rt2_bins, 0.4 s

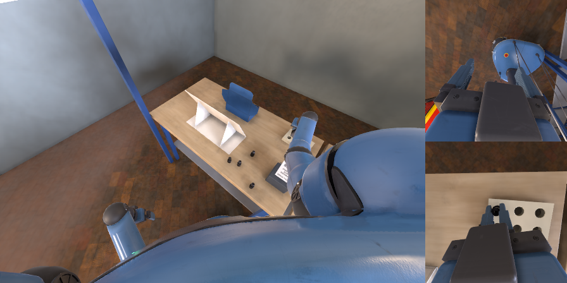R 522 -737 82, 32 -36 -88, -75 -66 0, 17. L 270 282 49, 0 0 -100, 0 -100 0, 94. Base. Head -17 56. Camera 99 -21 839, 53 -16 -83, -29 -96 0

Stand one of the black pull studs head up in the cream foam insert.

0 125 128 120 128 128 128 255 128 128 128 128 128 128 0 128 128 128 128 128
